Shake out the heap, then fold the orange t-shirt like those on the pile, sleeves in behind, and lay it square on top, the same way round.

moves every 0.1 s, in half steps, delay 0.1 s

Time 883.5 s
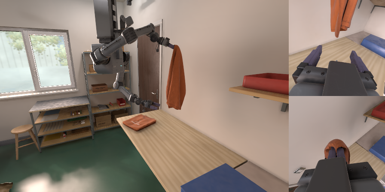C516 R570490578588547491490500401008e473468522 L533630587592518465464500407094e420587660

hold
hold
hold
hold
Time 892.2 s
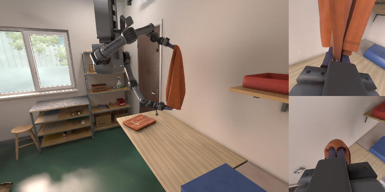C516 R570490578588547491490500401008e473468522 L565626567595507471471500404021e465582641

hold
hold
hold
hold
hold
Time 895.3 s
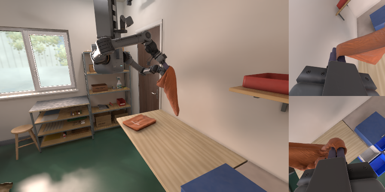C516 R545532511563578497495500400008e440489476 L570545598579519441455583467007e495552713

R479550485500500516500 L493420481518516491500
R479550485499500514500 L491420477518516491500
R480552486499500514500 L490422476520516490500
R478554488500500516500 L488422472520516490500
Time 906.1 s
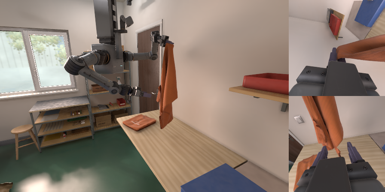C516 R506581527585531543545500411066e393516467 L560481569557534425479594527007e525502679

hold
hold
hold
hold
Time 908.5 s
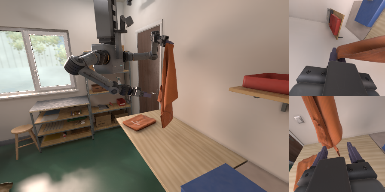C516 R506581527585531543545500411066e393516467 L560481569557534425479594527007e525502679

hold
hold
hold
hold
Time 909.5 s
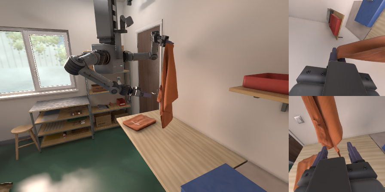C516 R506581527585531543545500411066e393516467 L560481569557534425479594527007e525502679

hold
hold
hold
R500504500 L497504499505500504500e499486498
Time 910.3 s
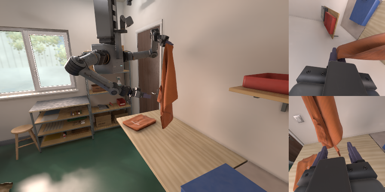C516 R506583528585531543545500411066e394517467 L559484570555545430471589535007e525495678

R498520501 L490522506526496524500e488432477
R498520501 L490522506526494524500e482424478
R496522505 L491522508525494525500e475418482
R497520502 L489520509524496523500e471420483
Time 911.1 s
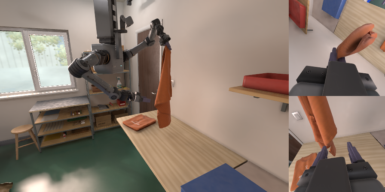C516 R505592529585531543545500411066e398520468 L555493573536583458442555560007e515463669

R497516502 L491514508525494522500e455442438
R499516503500498500500 L491510508525496522500e449446428
R498518501 L490510506524496523500e445454419
R498518501 L491508505524494523500e442470406
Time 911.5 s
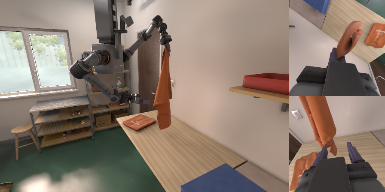C516 R505596529585531544546500411066e400522468 L553496574522594475432533566007e505451656

R498516501 L493506504519490519500e448480408
R501514502 L495502503508480514500e465490444
R499514503 L497502502500472507500
R499514503 L498502501496468505500e498494501
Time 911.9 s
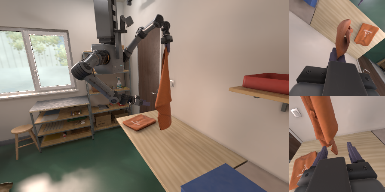C516 R504600530584531544546500411066e402524468 L552497575512598487422517560007e495446639

R498514501 L499504498497466507500
R498514501500498500500 L499502498496466505500e494494501
R501514502 L497504499496468505500
R501514502 L497502499496468505500e497494507
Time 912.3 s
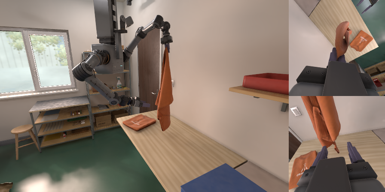C516 R504603530584531545547500412066e403526469 L551498575512598487409516537007e494445639

R501512502 L499502498496466505500
R499514503 L500500500496466505500e496494505
R499514503500498500500 L500502500496468505500
R499512503 L497500499496468505500e496494505
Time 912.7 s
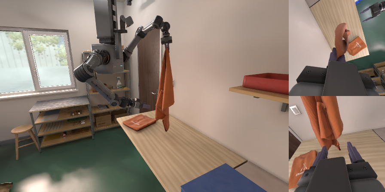C516 R504606531584531545547500412066e405528469 L551498575511599487402513513007e494444640

R500512500 L499502498496466505500e493492504
R501512502 L499500498497466502500
R501512502500498500500 L499502498495468503500e498496504
R501512502 L499500498496468505500
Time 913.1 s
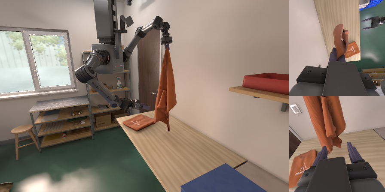C516 R504608531584531546548500412066e406529470 L551499574512598487401510487007e493443641

R499512503 L500500500496466505500e497496499
R499510503 L501500497496466505500
R501510502 L499500498496468505500e498498501
R501510502500498500500 L499502498496468505500
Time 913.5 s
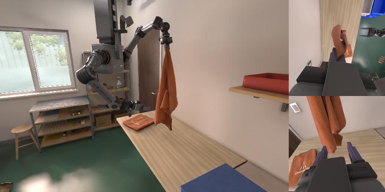C516 R504611531583531546549500413066e408531470 L551499574511599487407506463007e492443641

R501510502 L499500498495468503500
R501510502 L501500497496468505500e498498501
R501510502 L502500499496466505500
R503510501 L501500497498466504500
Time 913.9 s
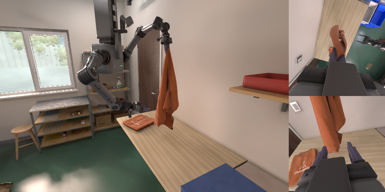C516 R504613532583530547549500413066e409532471 L550499574511599487419502441007e493443641

R503508501498498501500 L501500497496468505500e500504496
R501508502 L501498497495468503500
R501508502 L501498497495468503500e498496501
R501506502 L501498497498474504500
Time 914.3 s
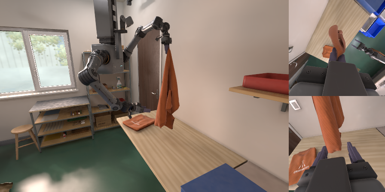C516 R505615532582531548550500413066e410533471 L551499573512598487437497423007e493444640

L502500499499484503500
R500502500 L502500499498492501500
hold
hold
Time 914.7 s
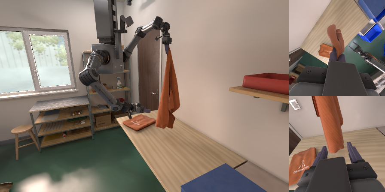C516 R505616532582531548550500413066e410534472 L551499573511598487446495416007e493444639

hold
hold
hold
hold
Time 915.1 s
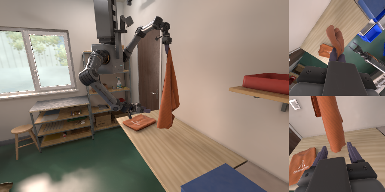C516 R505616532582531548550500413066e410534472 L551499573511598487445495416007e493444639

hold
hold
hold
hold
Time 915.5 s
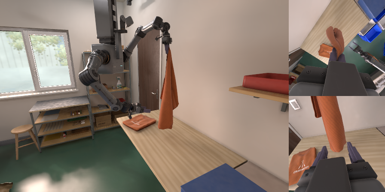C516 R505616532582531548550500413066e410534472 L551499573511598487445495416007e493444639

hold
hold
hold
hold
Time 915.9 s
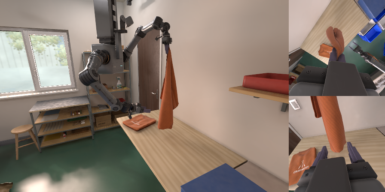C516 R505616532582531548550500413066e410534472 L551499573511598487445495416007e493444639

hold
hold
hold
hold
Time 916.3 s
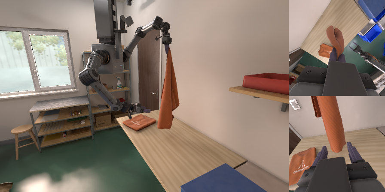C516 R505616532582531548550500413066e410534472 L551499573511598487445495416007e493444639

hold
hold
hold
hold
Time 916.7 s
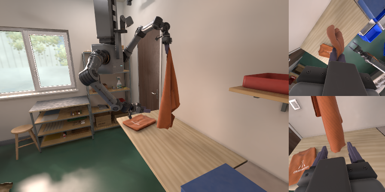C516 R505616532582531548550500413066e410534472 L551499573511598487445495416007e493444639

hold
hold
hold
hold
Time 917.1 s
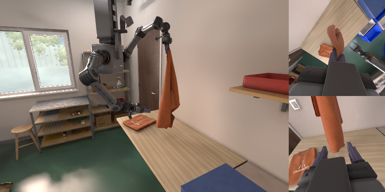C516 R505616532582531548550500413066e410534472 L551499573511598487445495416007e493444639

hold
hold
hold
hold
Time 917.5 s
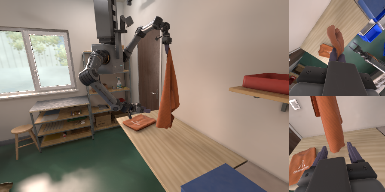C516 R505616532582531548550500413066e410534472 L551499573511598487445495416007e493444639

hold
hold
hold
hold
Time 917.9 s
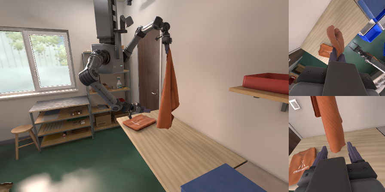C516 R505616532582531548550500413066e410534472 L551499573511598487445495416007e493444639

hold
hold
hold
hold
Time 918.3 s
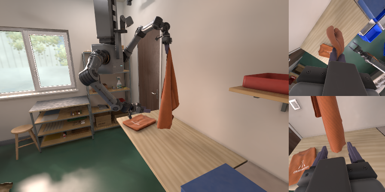C516 R505616532582531548550500413066e410534472 L551499573511598487445495416007e493444639

hold
hold
hold
R506496513502502499486
R511490529503504498500
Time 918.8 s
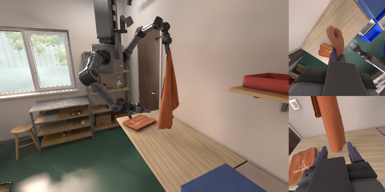C516 R505616532582531548550500413066e410534472 L551499573511598487445495416007e493444639

R518484548504506495500
R523480561503510493500
R526478569502510492500e535532519
R525476571502510492500e538534524
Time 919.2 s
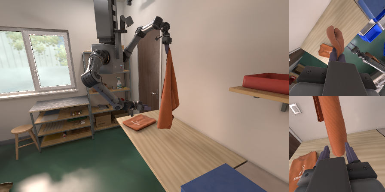C516 R508613542585528544546500411052e414539474 L551499573511598487445495416007e493444639

R526476569503512493500e536538527
R524478570505512492500
R525478567503510493500
R525476567503510493500
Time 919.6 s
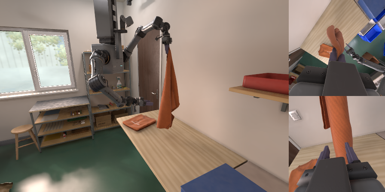C516 R514608557590521537538500408052e422547480 L551500573511598487445495416007e493444639

R526476569505512492500e537546545
R523478568503510493500e538546550
R518482552501508494500e528536542
R511488533501506494500
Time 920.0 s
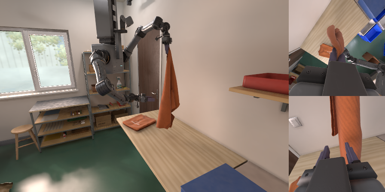C516 R519603572594516531531501405052e429557490 L551500573511598487445495416007e493444639

R506494517
hold
hold
hold
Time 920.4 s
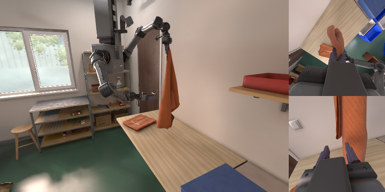C516 R521601577595514528528500404052e432560494 L551499573511598487445495416007e493444639

hold
hold
hold
hold
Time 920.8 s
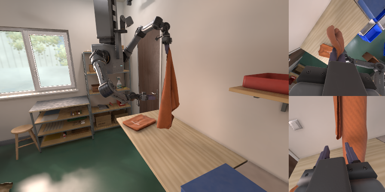C516 R521601577595514528528500404052e432560494 L551499573511598487445495416007e493444639

hold
hold
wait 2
R508502505500506500492
R516502511500512500500
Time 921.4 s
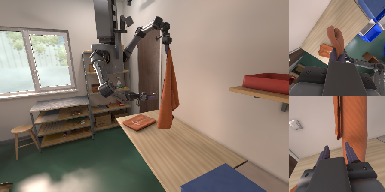C516 R521601577595514528528500404052e432560494 L551499573511598487445495416007e493444639

R528502518501516497500
R535504519501522497500
R537504517501526497500
R537504515499526498500
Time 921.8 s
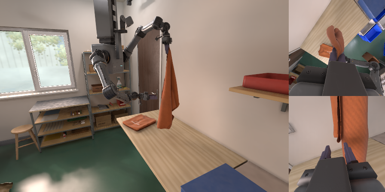C516 R528602581598512514514501401044e435567503 L551499573511598487445495416007e493444639

R538502512499520498500e525522560
R540500511499512498500
R542500507500508500500
R543502504
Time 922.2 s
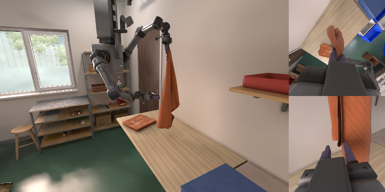C516 R536602583599511501502500400044e440573516 L551499573511598487445495416007e493444639

R544500499500502500500
R544500492500502500500
R535500492500502500500
R525500494500502500500e515494505
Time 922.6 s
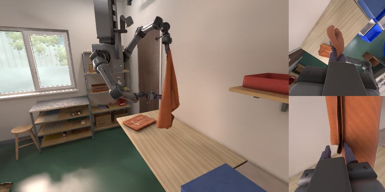C516 R546602583599511499499500400044e443572520 L551499573511598487445495416007e493444639

R512500497
hold
hold
hold
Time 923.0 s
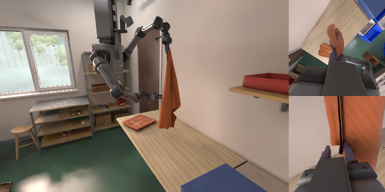C516 R548602582599511499499500400044e445572521 L551499573511598487445495416007e493444639

hold
hold
hold
hold
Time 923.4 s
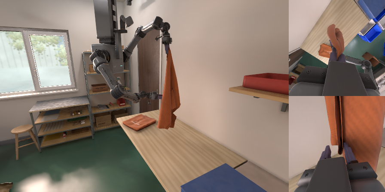C516 R548602582599511499499500400044e445572520 L551499573511598487445495416007e493444639

hold
hold
hold
hold
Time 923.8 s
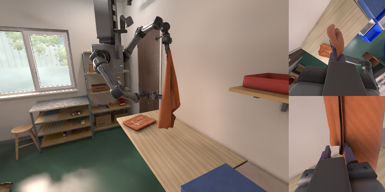C516 R548602582599511499499500400044e445572520 L551499573511598487445495416007e493444639

hold
hold
hold
hold
hold
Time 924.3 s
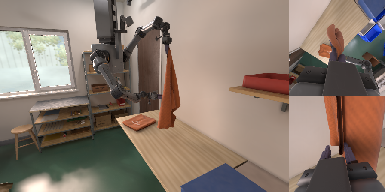C516 R548602582599511499499500400044e445572520 L551499573511598487445495416007e493444639

hold
hold
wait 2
R507500500
R513502499
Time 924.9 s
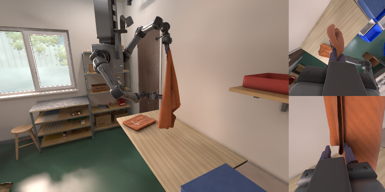C516 R548602582599511499499500400044e445572520 L551499573511598487445495416007e493444639

R517502497
R514502496
R510500496
hold
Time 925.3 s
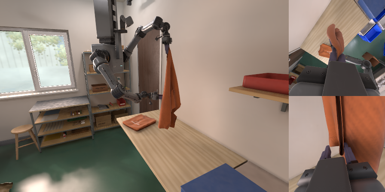C516 R551603581599511499499500400044e446571521 L551499573511598487445495416007e493444639

R500500500
hold
hold
hold
